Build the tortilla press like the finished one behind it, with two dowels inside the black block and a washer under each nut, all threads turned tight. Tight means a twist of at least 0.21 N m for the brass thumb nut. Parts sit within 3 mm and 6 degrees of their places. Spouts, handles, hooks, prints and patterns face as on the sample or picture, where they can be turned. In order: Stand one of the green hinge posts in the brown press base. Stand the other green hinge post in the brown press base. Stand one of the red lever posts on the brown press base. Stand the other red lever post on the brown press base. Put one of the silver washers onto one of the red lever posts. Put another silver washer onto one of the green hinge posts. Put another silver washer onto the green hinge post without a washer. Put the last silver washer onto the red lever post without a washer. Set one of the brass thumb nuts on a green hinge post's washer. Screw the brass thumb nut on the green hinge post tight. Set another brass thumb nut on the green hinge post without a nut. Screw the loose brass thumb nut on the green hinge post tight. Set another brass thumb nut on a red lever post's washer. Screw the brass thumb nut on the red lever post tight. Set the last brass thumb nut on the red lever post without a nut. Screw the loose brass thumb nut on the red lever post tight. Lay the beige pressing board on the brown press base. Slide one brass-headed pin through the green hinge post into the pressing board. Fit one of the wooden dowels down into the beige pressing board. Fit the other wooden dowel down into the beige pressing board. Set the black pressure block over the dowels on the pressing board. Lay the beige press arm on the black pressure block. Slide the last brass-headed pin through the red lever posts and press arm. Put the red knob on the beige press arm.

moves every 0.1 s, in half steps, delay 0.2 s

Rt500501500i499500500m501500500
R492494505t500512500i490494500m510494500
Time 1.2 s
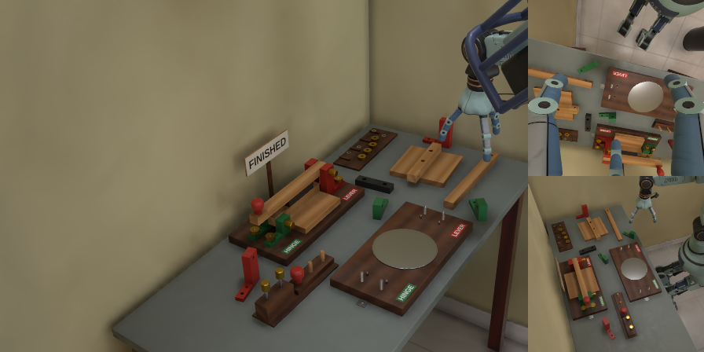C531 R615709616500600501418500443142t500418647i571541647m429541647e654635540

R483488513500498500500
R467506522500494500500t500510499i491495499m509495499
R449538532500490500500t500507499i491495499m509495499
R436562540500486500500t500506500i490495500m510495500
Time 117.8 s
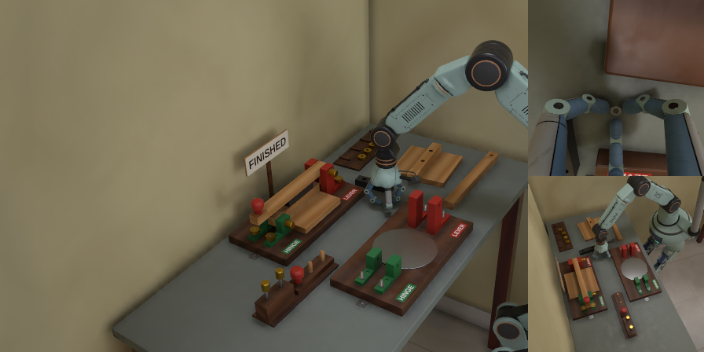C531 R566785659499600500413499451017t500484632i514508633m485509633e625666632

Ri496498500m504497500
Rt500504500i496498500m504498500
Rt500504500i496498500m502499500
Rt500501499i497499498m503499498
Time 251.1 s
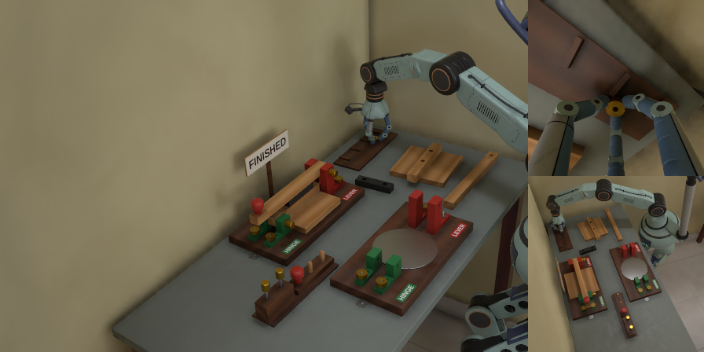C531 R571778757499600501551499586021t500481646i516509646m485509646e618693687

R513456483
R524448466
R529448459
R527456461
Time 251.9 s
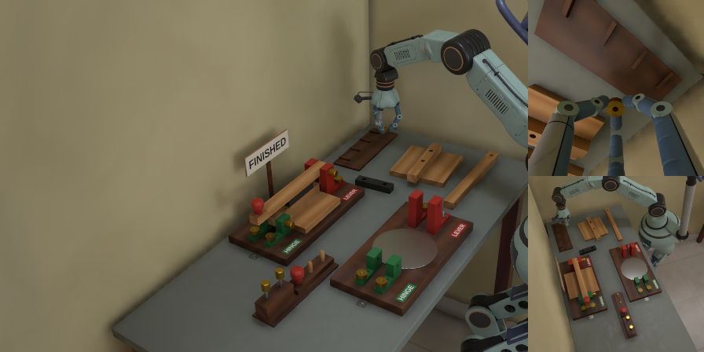C531 R578763747499600502551499586021t500481646i516509646m485509646e623673677

hold
B499501500
B498505500
B496510500
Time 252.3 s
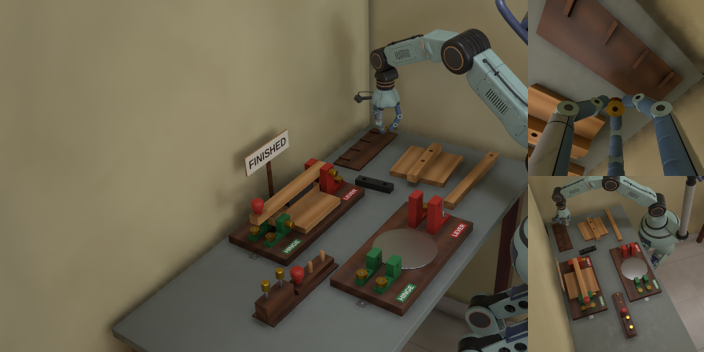C531 R578764747499600501551499586021t500481646i516509646m485509646e623673677

B494515500
B492520500
B491524499
B490528499
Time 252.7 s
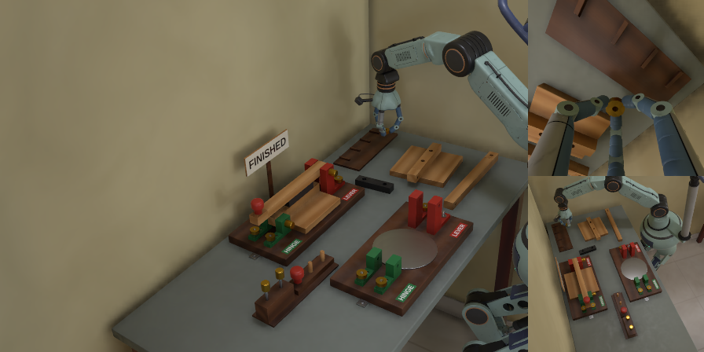C531 R578764740499600501551499586021t500480646i516509646m485509646e623673670

Rt500513494m513490493 B488531499
B487533500
B486535500
B486536500
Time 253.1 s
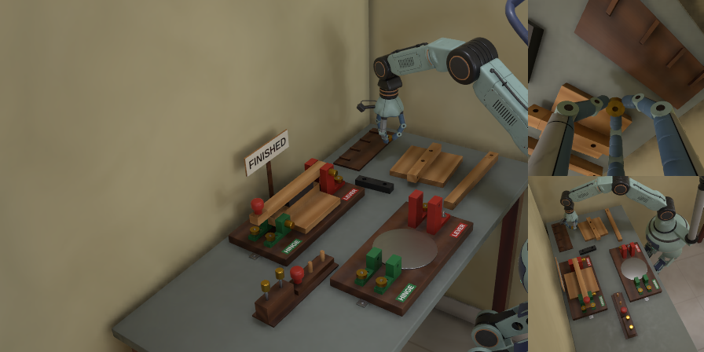C531 R578764726499600501551499586021t500481646i516509646m485509646e623673656

B486536499
B486535499
B487534499
B488532500
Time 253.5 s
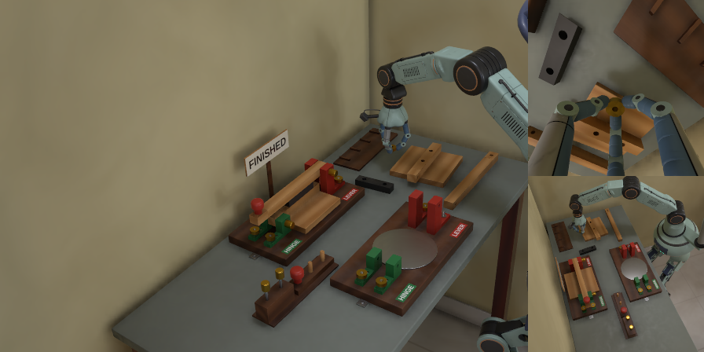C531 R579763709499600501551499586021t500481646i516509646m484509646e623673639

B489529500
B490526499
B491522499
B493518500
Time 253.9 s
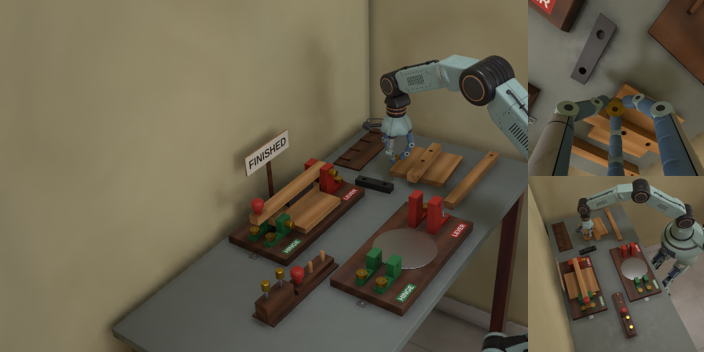C531 R579763694499600501552499586021t500481646i516509646m484509646e623673625

B495513500
B497508500
hold
hold
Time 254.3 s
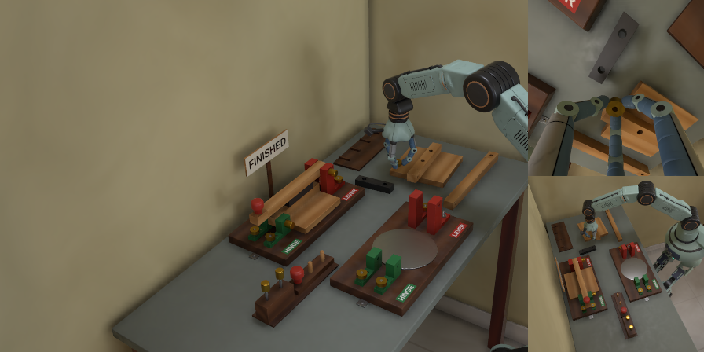C531 R579763688499600502552499586021t500481646i516509646m484509646e623673618

hold
R508496477500510500500i487491493m514490492
R518492450500522500500
R526486429500538500500
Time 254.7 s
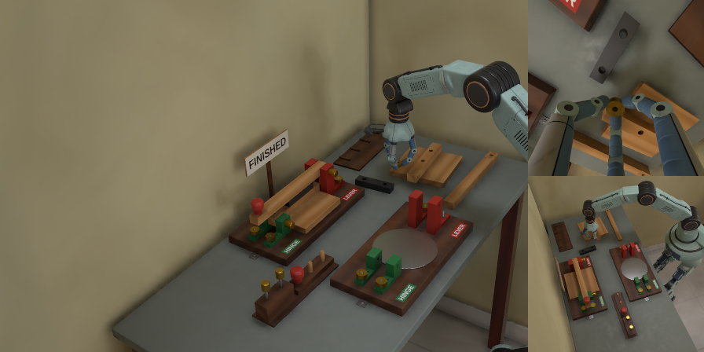C531 R579763686499600501554499584021t500481646i516509646m484509646e624672617

R530486415500556500500
R532484409498570499500
R532484409498576499500
R533486412498580499500
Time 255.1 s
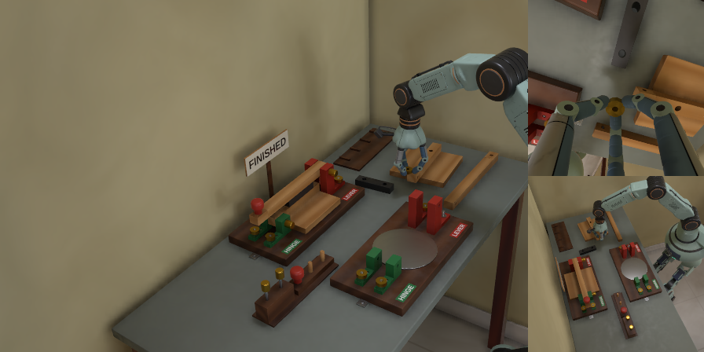C531 R586761668499600502583500556021t500481646i516509646m484509646e628658604

R533486412498582499500
R533486412497582501500
R534484410499580502500
R531484411498570499500
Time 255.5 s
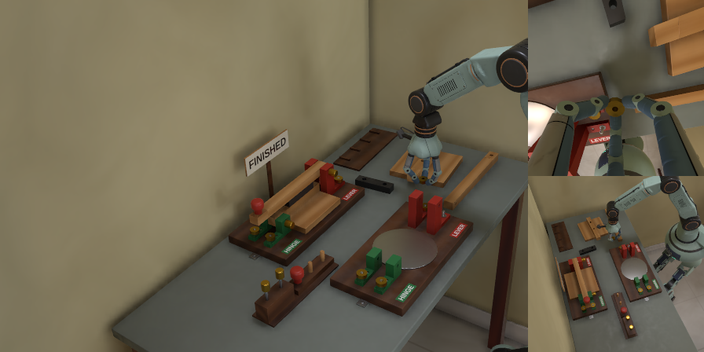C531 R593758649499600501600501498021t500481646i516509646m484509646e635647589

R529490417498558499500
R524510437498542499500
R517530459498526499500
R506538480498512499500
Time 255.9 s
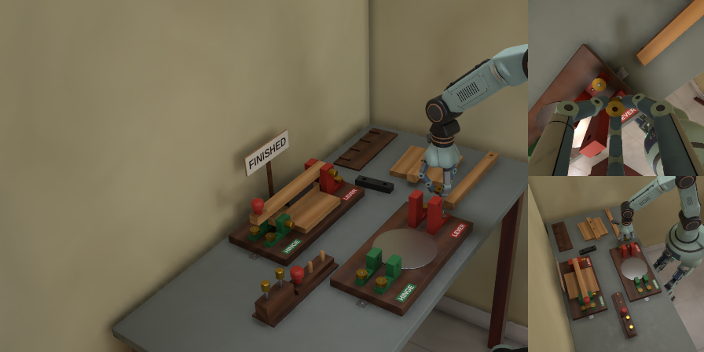C531 R600757631499600501589501454021t500481646i516509646m484509646e643641577

R500538496
R500524500
R500510500
hold
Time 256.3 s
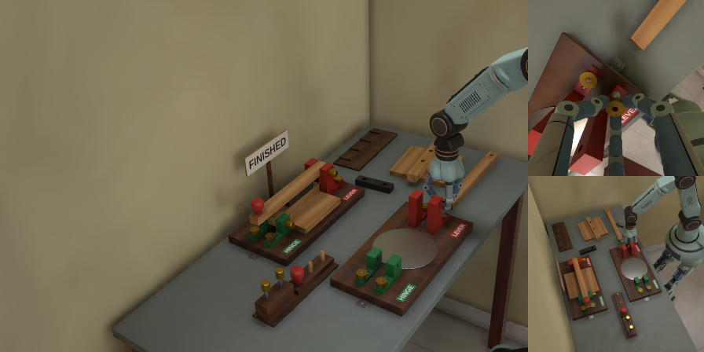C531 R601764629500600500586500450021t500481646i516509646m484509646e641642579

hold
hold
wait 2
R501502498502500504500
R502504497504500505500
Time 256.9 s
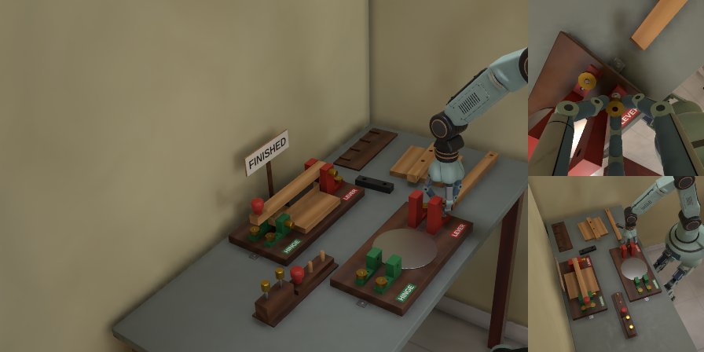C531 R601764629500600500586500450021t500481646i516509646m484509646e640642580

Rt500514493i488491494
R500504500
R500508500
R500512500
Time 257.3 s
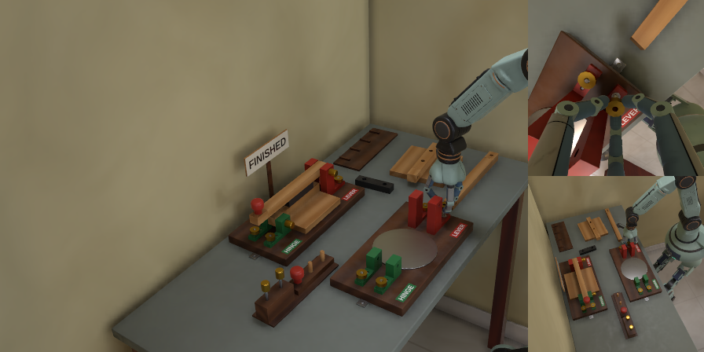C531 R601765628498600502586503450021t500481646i517509646m485509646e641642579

R500514500
R500512500
R500512500i486491493m513489492
R500512500
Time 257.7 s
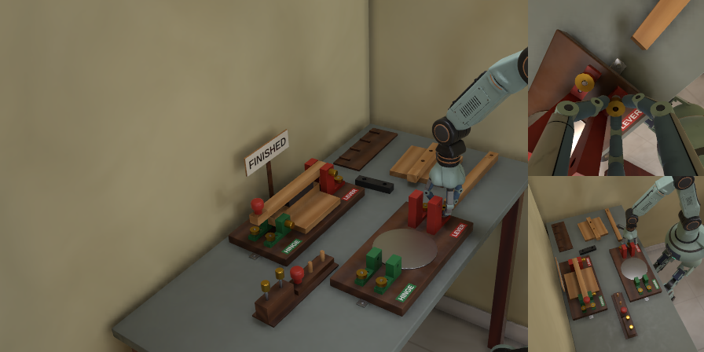C531 R601768628498600502586503450021t500481646i517509646m485509646e640643580

hold
R500502500
hold
hold
Rt500507497i493495497m507494496
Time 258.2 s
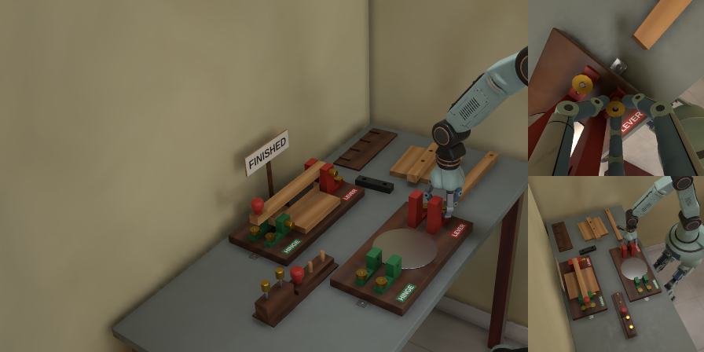C531 R601769628498600502586503450022t500480646i517509646m484509646e639643581

Rt500499500i499500500m501500500
Rt500498500i502501500m498501500
Rt500496500i504502500m497502500
Rt500490500i510506500m490506500
Rt500490500i510506500m489506500
Rt500494500i506504500m493504500
hold
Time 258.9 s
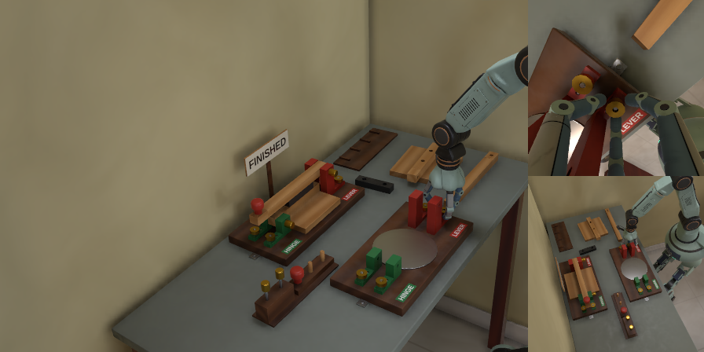C531 R601770628498600502586503450041t500471646i525514647m476514646e639643581

R496498495
R491494485499500497500
R498492470498500496500
R514496459
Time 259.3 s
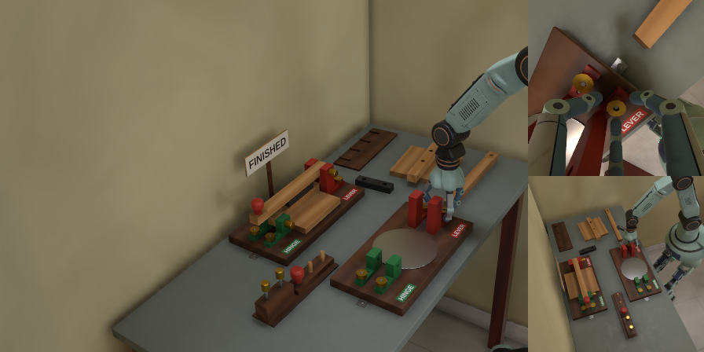C531 R600769627498600502586502450046t500469646i527515647m473515646e639643580

R522500473
R519500507
R514500530
R517502537t500501500
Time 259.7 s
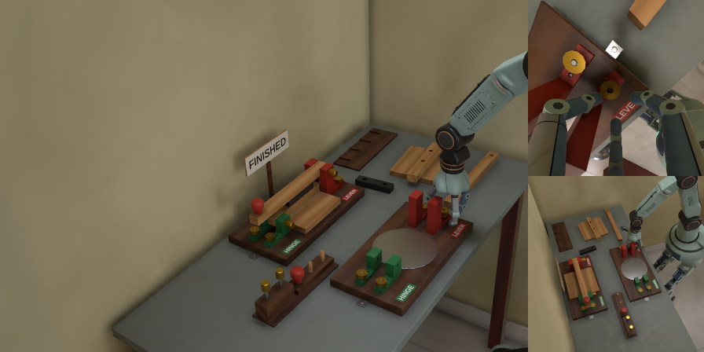C531 R604768622499600501587501450046t500468646i527515647m473515646e641641578

R531502534t500504500
R544502523t500506499
R545500496t500508499
R536500454
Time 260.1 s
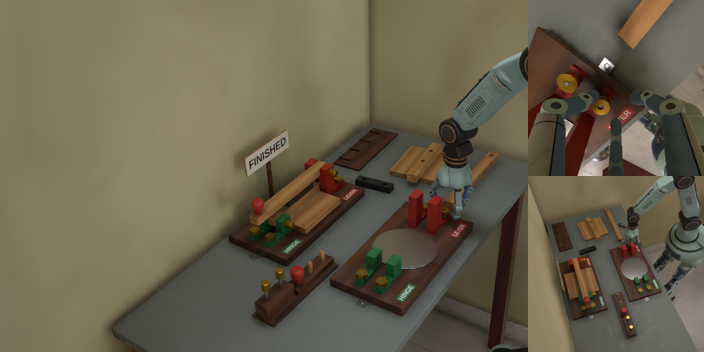C531 R609769629499600501587501450048t500465647i527515647m473515646e642642580

R503500440t500501500
R456500458t500498500
R442500494
R461502527
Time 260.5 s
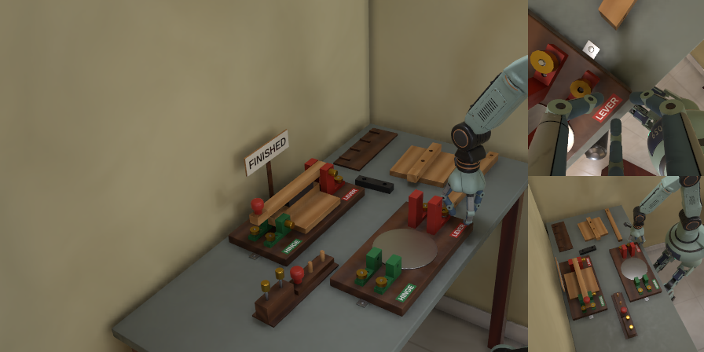C531 R609769619499600502586502450045t500470647i527515647m473515646e644640575

R489500543500500500500t500496501
R510500544t500496501
R529502540t500501500
R545502526t500505499
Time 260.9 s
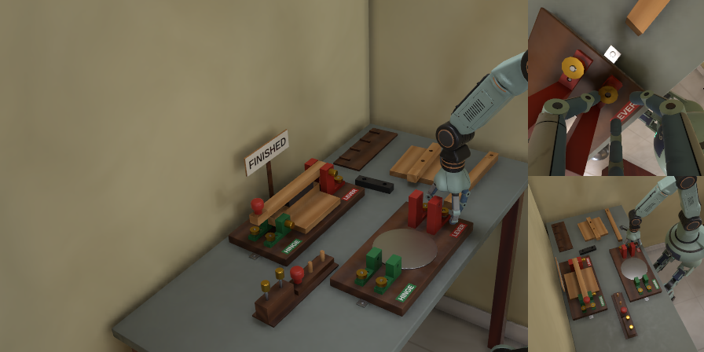C531 R604769626500600501587501451049t500464648i527515647m473515646e641642579

R548500495t500506499
R537500453t500506499
R503500440
R456500460t500501500
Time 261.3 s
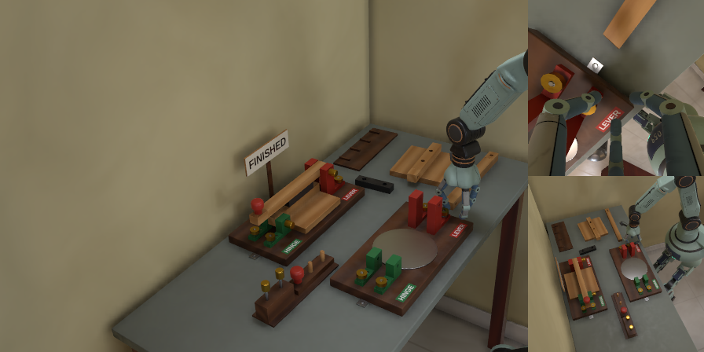C531 R613769625499600501587501450045t500469647i527515647m473515646e644640577

R444502495t500499500
R464502527
R489500543
R510500544t500496501
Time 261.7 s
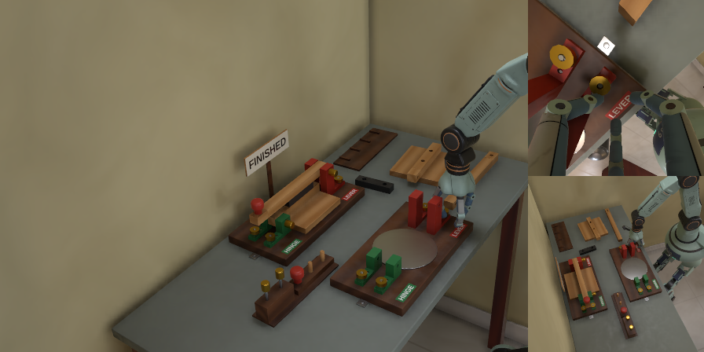C531 R605769621500600501587500450044t500472646i527515647m473515646e642641577

R532500539
R547500527t500504499
R545500496t500506498
R536500454t500506499
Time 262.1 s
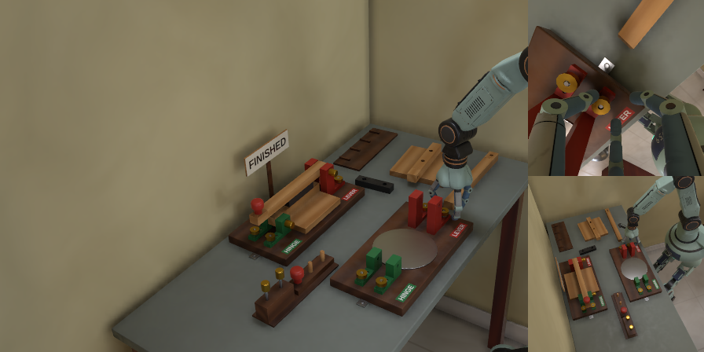C531 R609769629499600501587501450048t500465647i527515647m473515646e642642580

R503500440t500503500
R457500456
R443500492t500499500
R464502527
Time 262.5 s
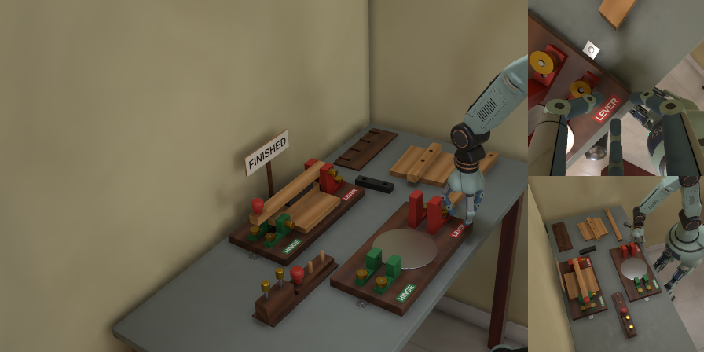C531 R609769619500600502587501450045t500470647i527515647m473515646e644640575

R490502541t500498500
R510500544
R531502541t500501500
R547502527t500505499
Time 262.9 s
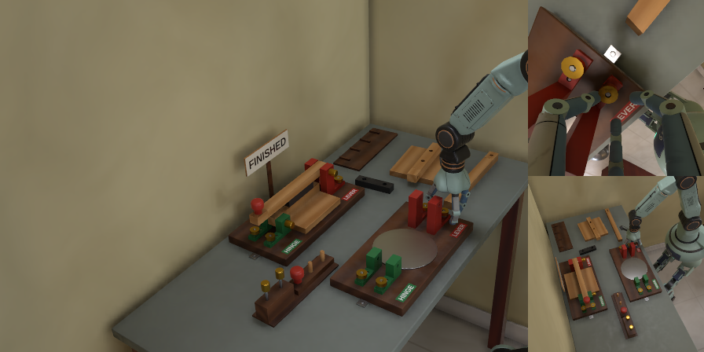C531 R604769626500600501587501451049t500464647i527515647m473515646e641642579

R548500495t500506499
R536500454t500505499
R503500440t500502500
R456500458t500499500
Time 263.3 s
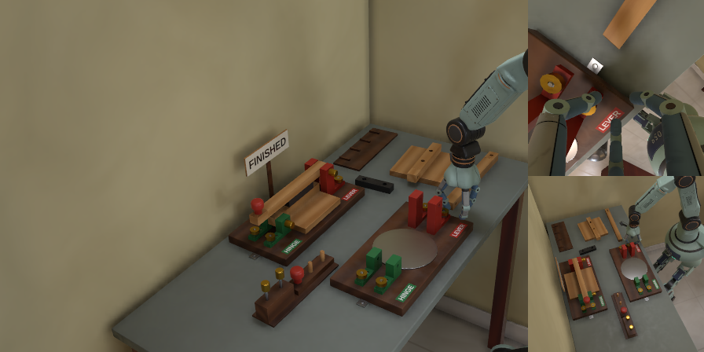C531 R613769625499600501587501450045t500470646i527515647m473515646e644640577

R442500494t500499500
R464502527
R492500542
R510500544t500498501
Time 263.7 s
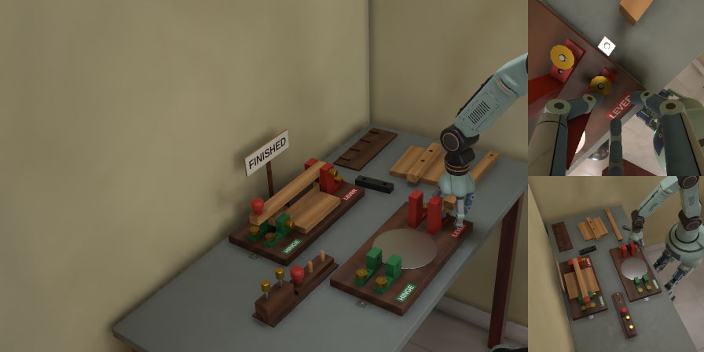C531 R605769621500600501587501450045t500471646i527515647m473515646e641641577

R530502538
R545502526t500505499
R548500495t500507499
R537500453
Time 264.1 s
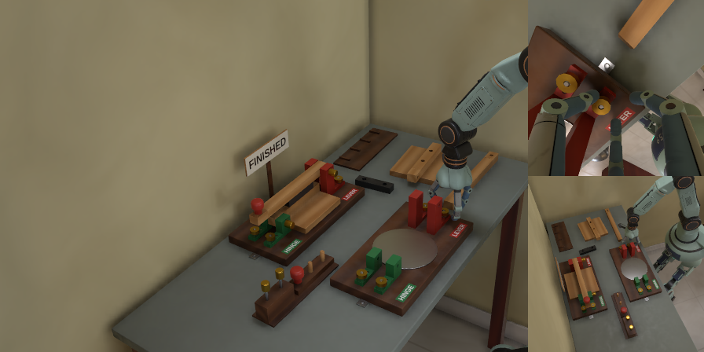C531 R609769629500600501587501450048t500465648i527515647m473515646e641642580

R503500440t500502499
R456500458t500499500
R442500494
R464502527
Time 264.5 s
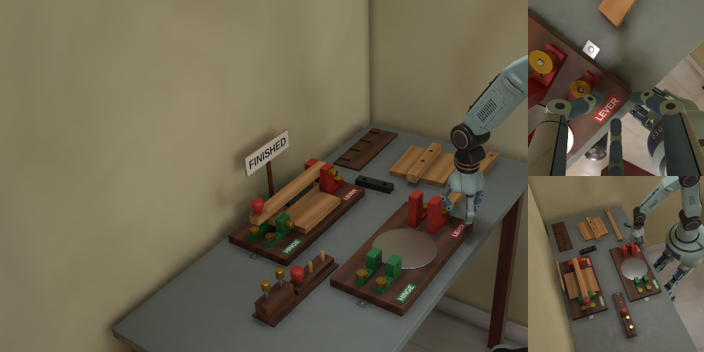C531 R609769619500600502587501450045t500470646i527515647m473515646e644640575

R492500542
R510500544
R529502540
R547502527
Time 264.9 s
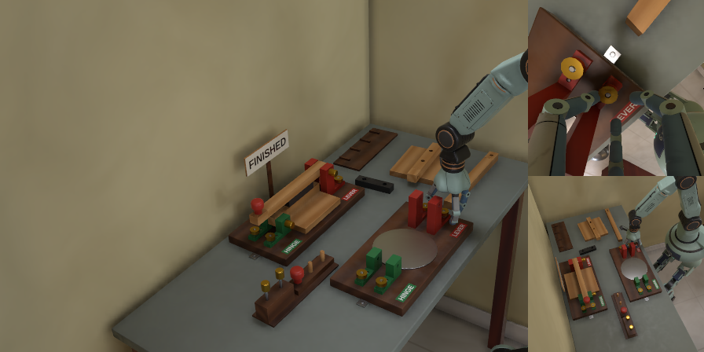C531 R604769626500600501587501451049t500464648i527515647m473515646e640642579

R548500495t500506498
R537498453
R503500440
R455500459t500500501
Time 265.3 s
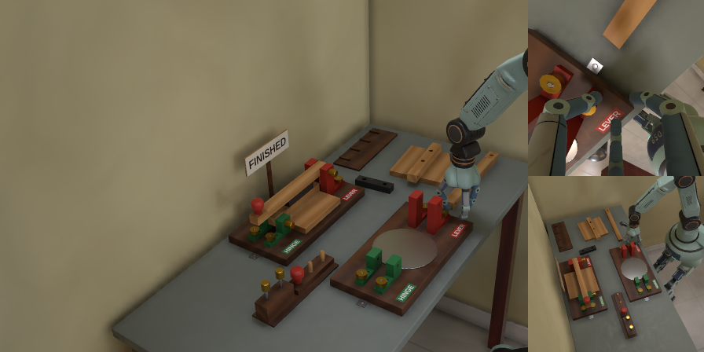C531 R613769625499600501587501450045t500470646i527515647m473515646e644640577

R442500494t500499501
R464502527
R490502541
R510500544t500497500
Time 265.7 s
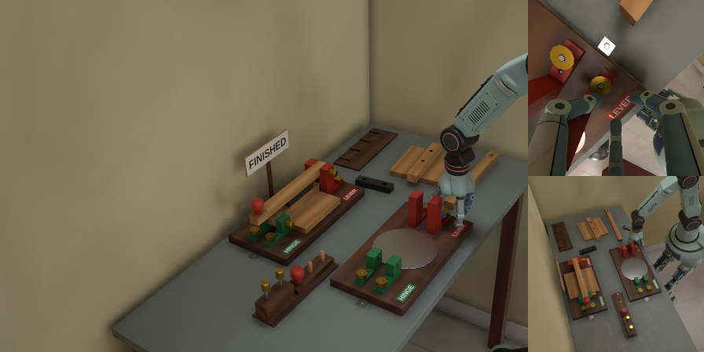C531 R604769621500600501587501450044t500471646i527515647m473515646e641641577

R517502544
R511502538
R502500527t500505499
R499500513t500502500
